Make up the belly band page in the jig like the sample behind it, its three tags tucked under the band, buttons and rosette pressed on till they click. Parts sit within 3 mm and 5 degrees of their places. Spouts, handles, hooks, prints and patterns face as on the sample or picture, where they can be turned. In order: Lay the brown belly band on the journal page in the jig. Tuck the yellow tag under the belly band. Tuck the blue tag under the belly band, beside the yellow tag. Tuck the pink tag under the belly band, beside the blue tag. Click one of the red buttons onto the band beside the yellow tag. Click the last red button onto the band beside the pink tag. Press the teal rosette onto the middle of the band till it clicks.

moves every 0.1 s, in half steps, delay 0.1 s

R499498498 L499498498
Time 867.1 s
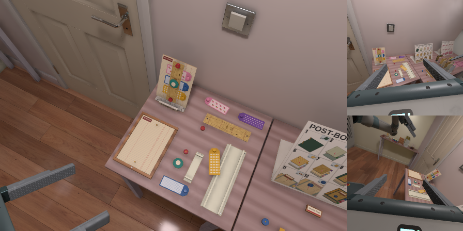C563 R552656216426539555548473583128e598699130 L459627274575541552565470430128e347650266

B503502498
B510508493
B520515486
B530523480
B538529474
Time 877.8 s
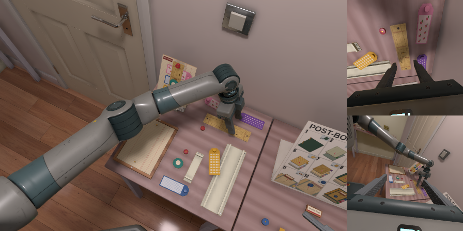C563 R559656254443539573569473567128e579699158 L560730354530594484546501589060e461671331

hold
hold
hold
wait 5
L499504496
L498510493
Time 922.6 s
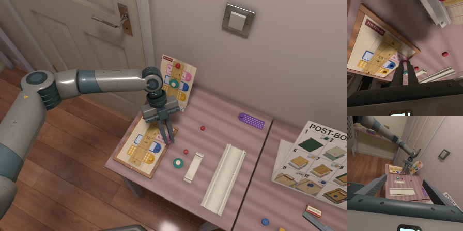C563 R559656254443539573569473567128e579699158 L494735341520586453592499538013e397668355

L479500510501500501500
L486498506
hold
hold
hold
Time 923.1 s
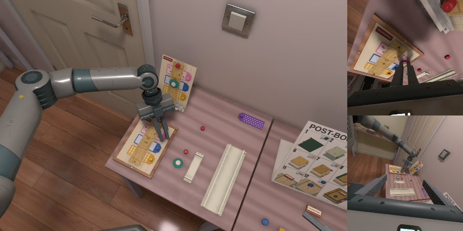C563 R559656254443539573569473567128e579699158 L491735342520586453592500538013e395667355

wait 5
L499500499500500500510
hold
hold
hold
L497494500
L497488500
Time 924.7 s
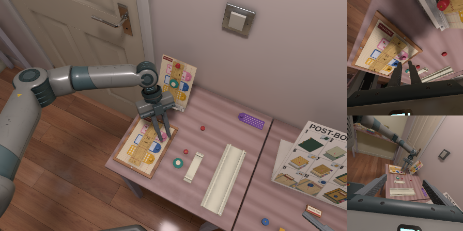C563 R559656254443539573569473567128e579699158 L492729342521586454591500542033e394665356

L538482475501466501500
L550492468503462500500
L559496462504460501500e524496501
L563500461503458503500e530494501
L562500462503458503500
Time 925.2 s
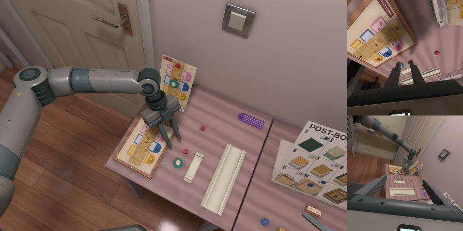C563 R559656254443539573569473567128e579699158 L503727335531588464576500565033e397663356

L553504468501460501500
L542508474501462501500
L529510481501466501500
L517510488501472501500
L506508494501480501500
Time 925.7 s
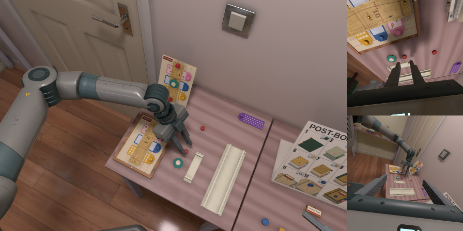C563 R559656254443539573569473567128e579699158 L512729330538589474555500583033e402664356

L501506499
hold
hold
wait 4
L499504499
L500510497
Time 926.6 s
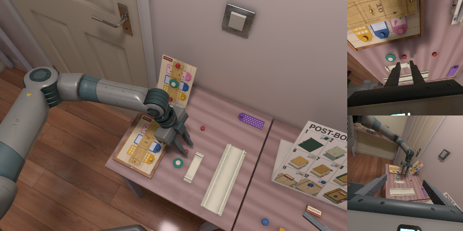C563 R559656254443539573569473567128e579699158 L513730330539589476551500586033e402665356

L501522496
L503530497
L500534497
L499530499
L499520499
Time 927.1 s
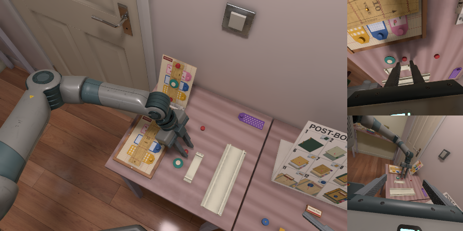C563 R559656254443539573569473567128e579699158 L513734329539589476551500586033e403667355

L500512500
hold
hold
hold
L496498499500500500476
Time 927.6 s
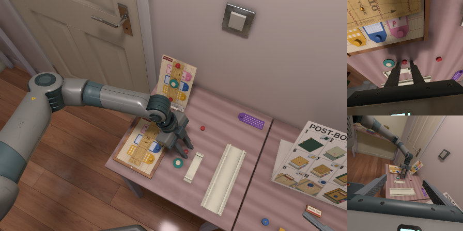C563 R559656254443539573569473567128e579699158 L513738329539589476551500586033e403669355

hold
hold
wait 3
L499490499
L499480499
L497464500
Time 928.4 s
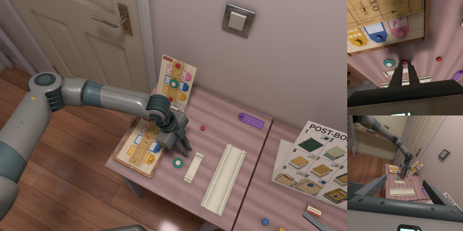C563 R559656254443539573569473567128e579699158 L513737329539589476551500586017e403669355

L493454499e497470509
L479452496500498500500e483470509
L460460492500496500500
L436472485500492500500
L415484481500492500500
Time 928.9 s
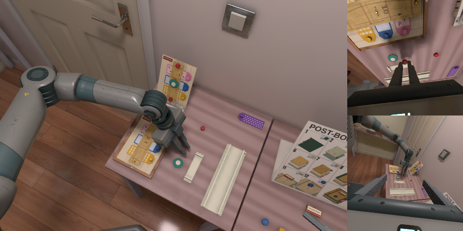C563 R559656254443538573569473567128e579699158 L508728328539589478549500587017e397663356

L396494477500490500500
L385498475497492500500
L381500473497490500500
L381500473499492501500
L386500473500492500500
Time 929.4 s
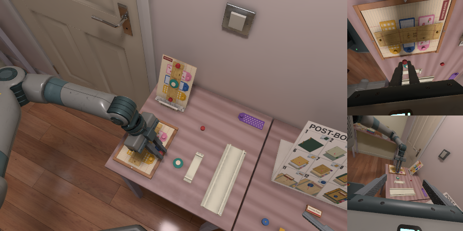C563 R559656254443538573569473567128e579699158 L484728323541589480543500590017e373662354

L395500476500492500500
L412502479499492501500
L432502484499492501500
L455504489499494501500
L473504493500494500500
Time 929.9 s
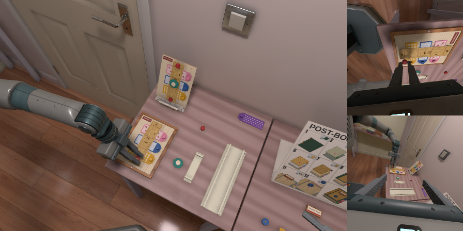C563 R559656254443539573569473567128e579699158 L467728319542589483538500593017e357661349

Le491494497
hold
L499498499
hold
hold
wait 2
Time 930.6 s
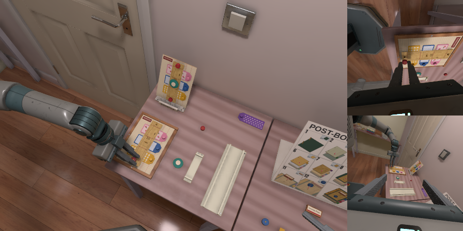C563 R559656254443539573569473567128e579699158 L465728319543589484536500593017e354660348

L499506499
L499512499
L499518499
L499520499
L499516499
L499512499
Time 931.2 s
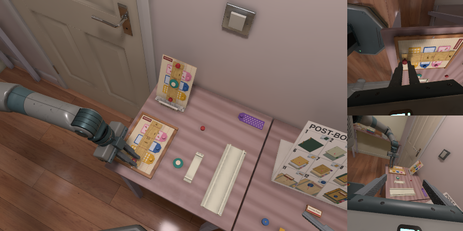C563 R559656254443539573569473567128e579699158 L465732319543589484536500593017e354661348

L499510499
L499510499
hold
hold
hold
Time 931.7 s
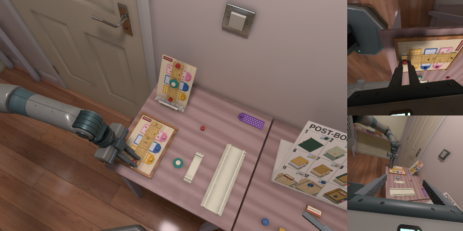C563 R559656254443539573569473567128e579699158 L465734319543589484536500593017e354662348

L499512499
L497522497
L496528496
L496530496
hold
hold
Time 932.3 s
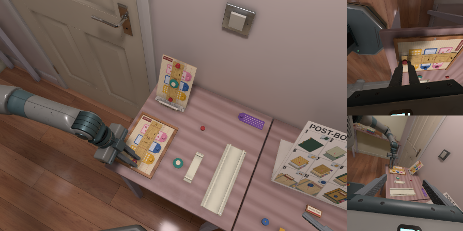C563 R559656253443538573569473567128e579699158 L465734319544588484536499593017e353663347

hold
hold
L497512497
L499494499
L499492499
L499490499
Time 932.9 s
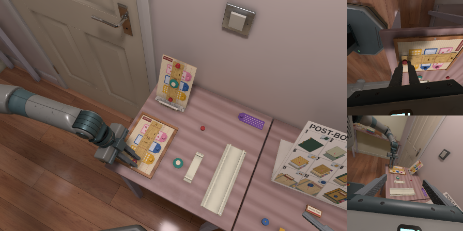C563 R559657254443539573569474567128e579699158 L465734319543589484536500593017e354663348

hold
hold
hold
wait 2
L499502499
L499506499500500500511
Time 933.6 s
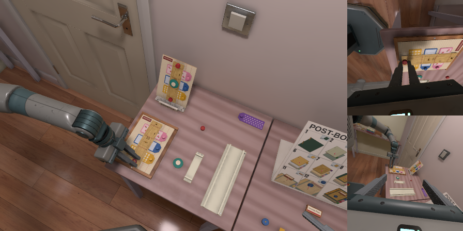C563 R559656254443539573569473567128e579699158 L465733319543589484536500593017e354662348

hold
hold
hold
L499498499
L499494499
L499486499
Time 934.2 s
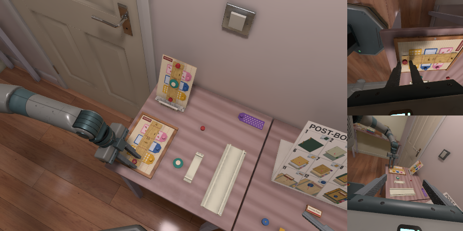C563 R559656254443539573569473567128e579699158 L465734319543589483536500593028e354663348

L500476500
L503468503500498500505
L516466510500494500500
L533470518500490500500
L558478532500484497500
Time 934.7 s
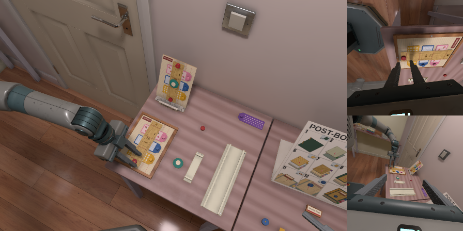C563 R559656254443539573569473567128e579699158 L467728320543589485533500594033e356661349

L578488543500482497500e568504524
L594496552500478497500
L603498558500478497500
L608498561500478497500
L610498562500478497500
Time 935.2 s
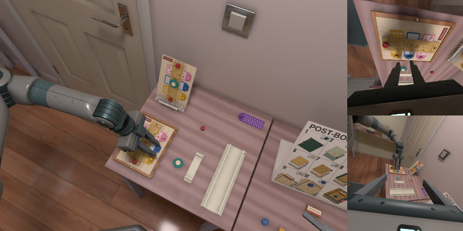C563 R559656254443539573569473567128e580699158 L488727331546588491518501598033e373663354

L611496561501478499500
L611496561501478499500
L611496561503478497500e602504507
L610498562501478496500
L604500559501478496500
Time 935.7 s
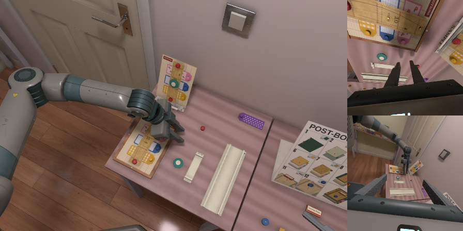C563 R559656254444539573569473567128e579699158 L512727345548588498502501600033e395665356

L594502555501478496500
L578506546501480496500
L560508536503480497500
L539510523501484499500
L520508514501488499500
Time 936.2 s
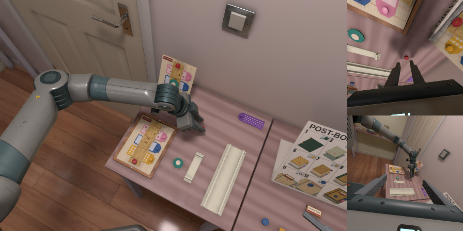C563 R559656254443539573569473567128e579699158 L529728354549587506488500599033e411667354

L507506507501492499500
hold
hold
hold
hold
hold
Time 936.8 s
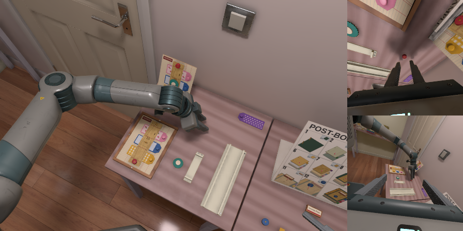C563 R559656254443539573569473567128e579699158 L530729355549587508484500599033e412668354

hold
L499504499
L500512500
L503524500
L504530501
L501532501
L499528501
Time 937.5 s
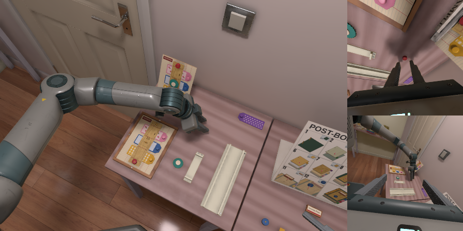C563 R559656254443539573569473567128e579699158 L531734355549587508484500599033e413671353

L497520500
L499512499
hold
hold
hold
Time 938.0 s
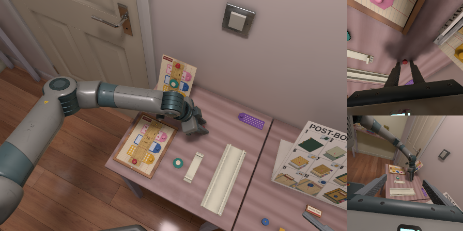C563 R559656254443539573569473567128e579699158 L531737355549587508484500599033e413672352

L497498500499500499475
Le501496501
L497500500
hold
hold
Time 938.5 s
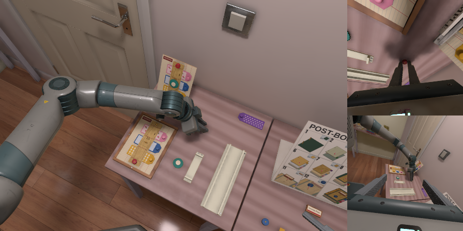C563 R559656254443539573569473567128e580699158 L531737355550587507484501599017e413672353

hold
L497492500
L497482500
L497464500
L493452499500498500500
L480450500500492500500
L462456502500486500500
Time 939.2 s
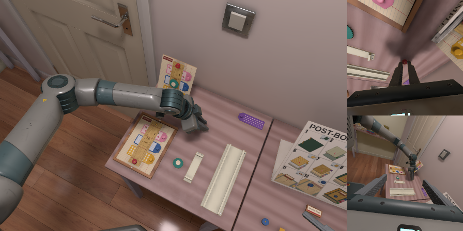C563 R559656254443539573569473567128e580699158 L531732355549587508484501599017e412668354

L438472504500478500500
L418484507500474500500
L401494507500472500500
L388498509500472500500e411496503
L384500507500472500500
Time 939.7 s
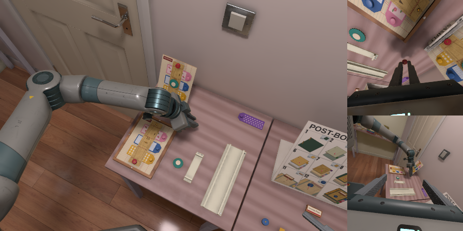C563 R559656254443538573569473567128e579699158 L516727357547586516467500594017e397668355

L383500509500472500500
L388500506500472500500
L397500509499472501500
L415502507499474501500
L434504505499474501500
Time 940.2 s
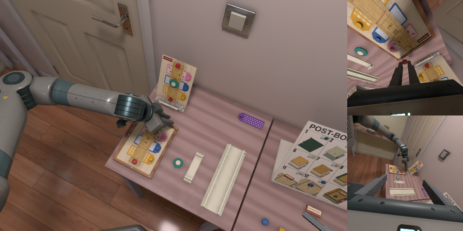C563 R559656254443539573569473567128e579699158 L492727358543586526448500585017e377667354

L456502502500480500500
L473502502501484501500
hold
hold
L499500499500498500500
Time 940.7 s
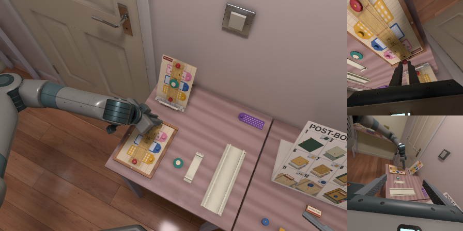C563 R559656254443539573569473567128e579699158 L484728359539587531437500578017e374668353

hold
hold
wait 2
L499504499
L499510499
L497518497
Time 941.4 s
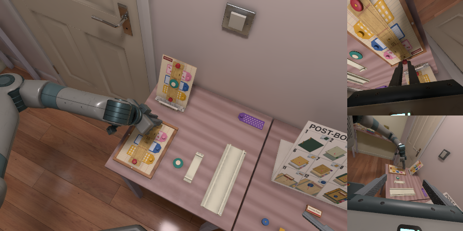C563 R559656254443539573569473567128e579699158 L484729359539587532437500577017e374669353

L497520497
L497518497
L499512499
L499510499
L499508499e501500501
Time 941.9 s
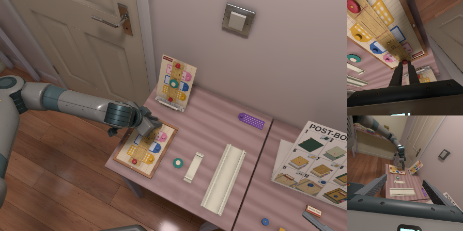C563 R559656254443539573569473567128e579699158 L484733359539587531437500577017e374670352

L499506499e501498501
hold
hold
hold
L497512497
L497522497
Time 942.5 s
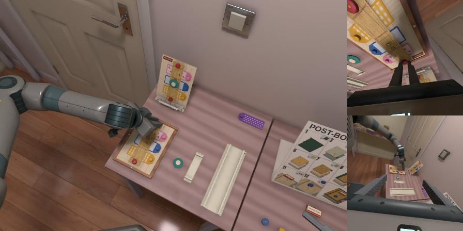C563 R559656254443539573569473567128e579699158 L484734359539587532437500577017e374670352

L496528496
L496532496
hold
hold
hold
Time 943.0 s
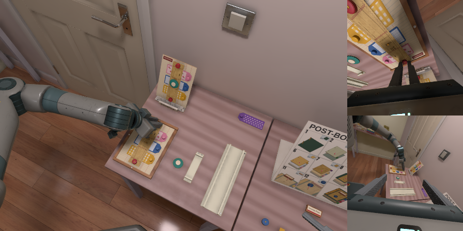C563 R559656253443538573569473567128e579699159 L484734359540585533437500577017e374671352

hold
L497512497
L499496499
L499492499
hold
hold
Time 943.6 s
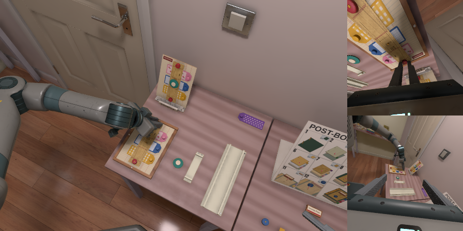C563 R559656254443539573569474567128e579699158 L484734359539587531437500577017e375671352

hold
hold
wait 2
L499500499
L499502499500500500511
hold
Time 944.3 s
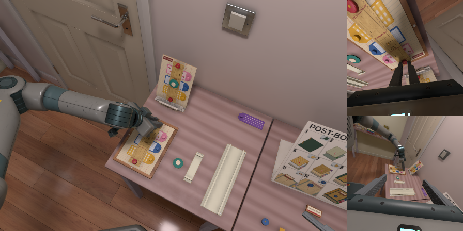C563 R559656254443539573569473567128e579699158 L484733359539587532437500577017e375671352

L497502500
hold
L497498500
L499492499
L499486499
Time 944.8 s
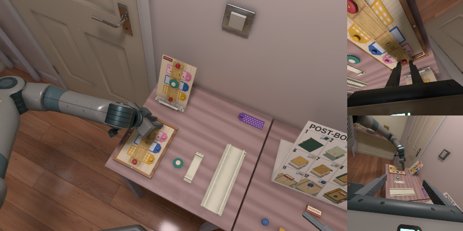C563 R559656254443539573569473567128e579699158 L484734359539587532437500577028e374671352

L500476497
L501468493500500500505
L508466480
L518470462499500501500
L532480436497500503500e560498510
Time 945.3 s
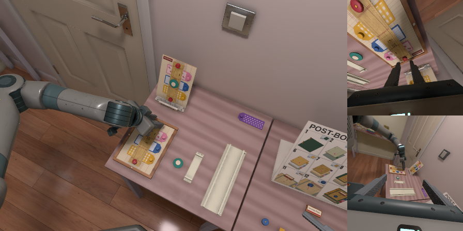C563 R559656254443539573569473567128e579699158 L485728357539587532437500577033e377669353

L545488413496500504500
L555496395496500504500
L559498385496500504500
L558500383496500504500
L554502390496500504500
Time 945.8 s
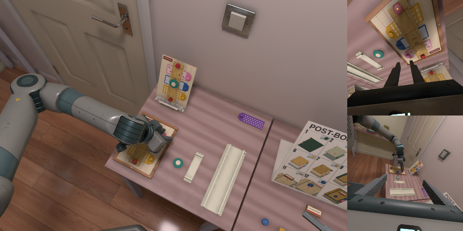C563 R559656254443539573569473567128e579699158 L496727337536589529437500577033e398673354

L544504409496502504500e597518486
L534506430e578512486
L521504456497500503500
L511504474
L503502489499500501500
